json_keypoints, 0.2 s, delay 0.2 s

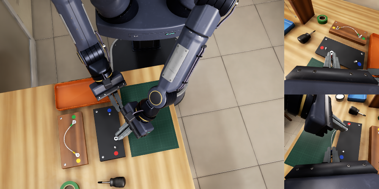R 474 -165 53, 57 29 -77, 44 -90 -1, 4. L 574 -168 51, 30 -64 -71, -90 -43 0, 4. Camera 785 -110 950, -36 3 -93, 10 100 0
{"right": {"points": [405.2, -199.7, 144.6, 468.9, -154.2, 52.9, 479.5, -175.8, 52.7]}, "left": {"points": [538.2, -91.5, 136.1, 563.5, -172.9, 50.9, 585.2, -162.5, 50.8]}}

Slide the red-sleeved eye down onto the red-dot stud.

{"right": {"points": [408.7, -203.8, 143.7, 473.1, -159.8, 52.0, 482.2, -178.0, 51.9]}, "left": {"points": [541.4, -91.8, 136.5, 568.4, -172.4, 51.2, 586.6, -163.7, 51.2]}}
